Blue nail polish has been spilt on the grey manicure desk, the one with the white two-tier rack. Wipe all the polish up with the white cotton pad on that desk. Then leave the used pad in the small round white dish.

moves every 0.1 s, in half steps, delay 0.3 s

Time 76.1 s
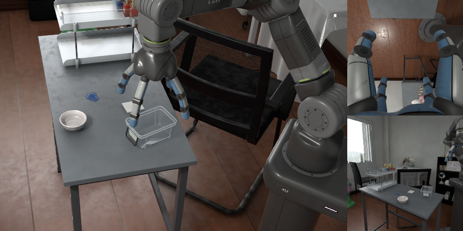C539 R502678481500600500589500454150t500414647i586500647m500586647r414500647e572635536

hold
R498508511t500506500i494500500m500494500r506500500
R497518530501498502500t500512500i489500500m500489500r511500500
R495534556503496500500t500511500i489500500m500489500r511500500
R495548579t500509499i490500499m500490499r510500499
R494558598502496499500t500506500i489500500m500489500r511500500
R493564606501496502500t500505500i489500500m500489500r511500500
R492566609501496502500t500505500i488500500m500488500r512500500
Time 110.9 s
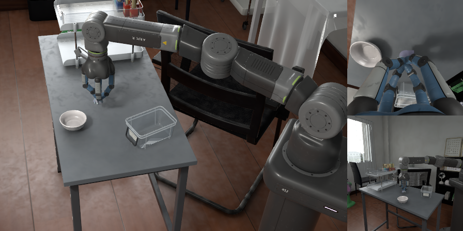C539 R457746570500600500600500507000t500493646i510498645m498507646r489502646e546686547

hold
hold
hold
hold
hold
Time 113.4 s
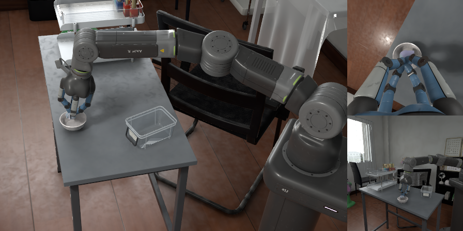C539 R440746549478598505597521507000t500493646i510498645m498507646r489502646e545683544

R498526501
hold
hold
hold
Rt500529478i461502466r540498465
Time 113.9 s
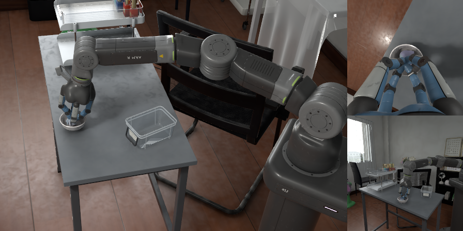C539 R440752549479598504597521508000t500493646i510498645m498507646r489502646e545686545

Rt500519485i472502477m502471476r530498476
Rt500498496i495502494m502496493r506498493
Rt500483500i514502500m502516500r488498500
Rt500481502i517503502m503520501r485498501
Rt500481503i519503503m503521503r484499502
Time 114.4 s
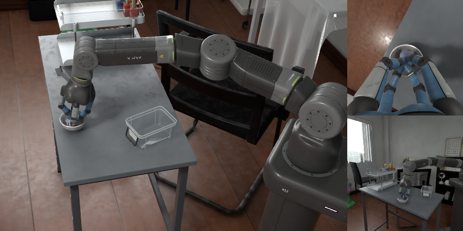C539 R440753549479598505597521508000t500492646i510498645m497508646r488502646e545687545

Rt500493501i510501502m501511502r491500502
Rt500499500i503500501m500503501r498500501
R500498500t500502500i499499500
R500480500t500502500
R502454499e502472496
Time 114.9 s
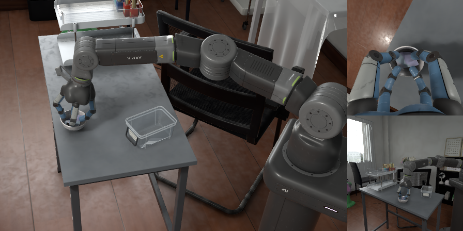C539 R440753549478598505597521508039t500472647i528501647m500527646r473500646e545687545

R504422499i499500500
R512402499
R528396494
R544400489502500499500
R555420486
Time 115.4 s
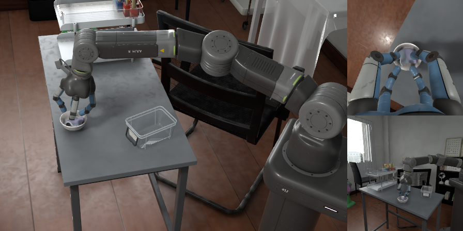C539 R440744549478598505597521508036t500474647i527500647m500526647r474500647e545683544

R553442487
R537468492
hold
hold
hold
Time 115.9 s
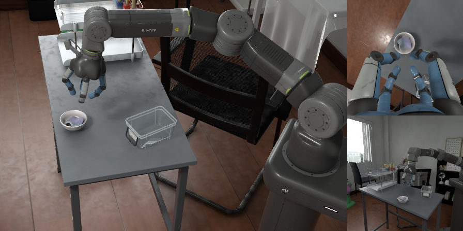C539 R449726547478597506597521508036t500474647i526500647m500526647r474500647e553670551

hold
hold
hold
hold
hold
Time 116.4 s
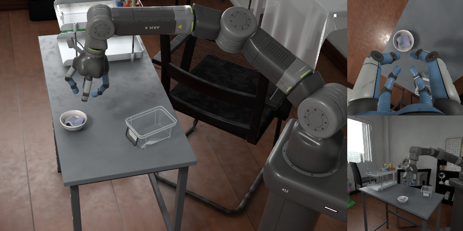C539 R451725547479598505597521508036t500474647i526500647m500526647r474500647e555668553

hold
hold
hold
hold
hold
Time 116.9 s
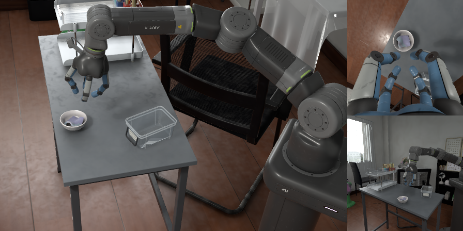C539 R451725547479598505597521508036t500474647i526500647m500526647r474500647e555668553

hold
hold
hold
hold
hold
